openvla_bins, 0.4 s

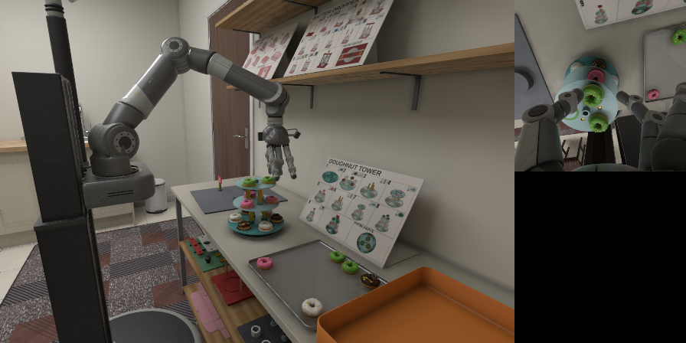R 66 -1 1035, 0 97 24, 24 23 -94, 58, tips 0 -42 176, 30 124 157, 0 40 179, -30 119 162. Base. Camera 1246, 0 -97 -24

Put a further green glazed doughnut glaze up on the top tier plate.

182 158 91 129 150 133 98 128 128 128 128 128 128 128 128 128 128 128 128 128 128 128
